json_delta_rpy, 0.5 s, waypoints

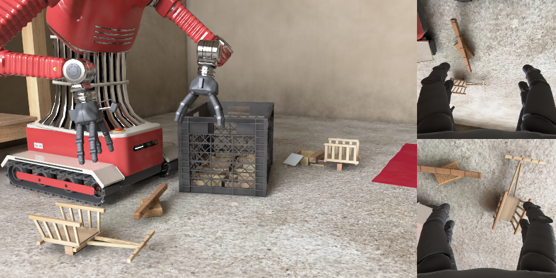R 389 -366 237, 16 4 -99, 45 -89 4, 126, tips 19 -74 147, 18 74 147, -18 74 147, -18 -74 147. L 545 -54 296, 0 -28 -96, 97 23 -7, 126, tips 18 74 147, 18 -74 147, -18 -74 147, -18 74 147. Camera 1240 -1190 511, -49 85 -20, 86 50 -1

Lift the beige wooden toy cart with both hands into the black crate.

{"right": {"position": {"x": -64.7, "y": -120.2, "z": -84.2}, "rotation": {"roll": 1.8, "pitch": -7.1, "yaw": -15.4}, "thumb": {"thumb_x": 0.0, "thumb_y": 0.8, "thumb_z": 0.0}, "index": {"index_x": 0.0, "index_y": -0.9, "index_z": 0.2}, "middle": {"middle_x": 0.0, "middle_y": -0.4, "middle_z": -0.4}, "ring": {"ring_x": 0.0, "ring_y": -0.2, "ring_z": -0.6}}, "left": {"position": {"x": 4.4, "y": -60.6, "z": -145.5}, "rotation": {"roll": -7.3, "pitch": -7.6, "yaw": -0.9}, "thumb": {"thumb_x": -0.1, "thumb_y": -0.1, "thumb_z": 0.2}, "index": {"index_x": 0.0, "index_y": 0.1, "index_z": 0.0}, "middle": {"middle_x": 0.0, "middle_y": 0.8, "middle_z": 0.1}, "ring": {"ring_x": 0.0, "ring_y": -0.8, "ring_z": 0.1}}}
